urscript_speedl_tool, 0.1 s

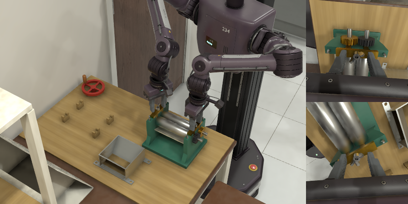R 24 1242 1331, -1 100 0, -85 0 -52, 43. L 172 1243 1233, 0 100 0, -56 0 -83, 43. Base. Camera 1432, 0 67 74, 100 0 0

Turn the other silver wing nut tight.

speedl(in_tool([0.000, 0.000, 0.000, 0.02, 0.03, -2.11]), a=5) # right
rq_move(155) # right
speedl(in_tool([-0.002, 0.004, 0.001, 0.00, 0.00, -2.10]), a=5) # left
rq_move(155) # left
set_base([0.000, 0.000, 0.00])
